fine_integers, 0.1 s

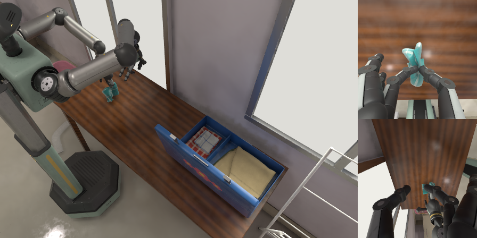R 541 -218 360, 0 7 -100, -100 2 1, 28, tips 0 -24 145, 23 102 129, 0 22 146, -23 102 129. L 472 7 133, 1 0 -100, -10 -99 0, 0, tips 0 12 145, 23 -77 145, 0 -5 147, -23 -78 145. Base. Camera -193 -1177 1452, 45 39 -80, 65 -76 0
54105,-21825,35964,-21738,22074,771,2782,0,-2365,14467,2303,10233,12926,0,2186,14597,-2303,10235,12907,47212,729,13320,-31350,1626,-154,0,0,1218,14506,2303,-7735,14542,0,-463,14663,-2303,-7826,14513,0,0,0

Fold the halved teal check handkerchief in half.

54102,-21817,35958,-21740,22075,765,2854,0,-2379,14462,2303,10261,12901,0,2275,14610,-2303,10281,12861,47574,725,15675,-31434,606,-15,0,0,-162,13846,2303,-7726,14549,0,1591,13548,-2303,-7859,14511,5,7,1
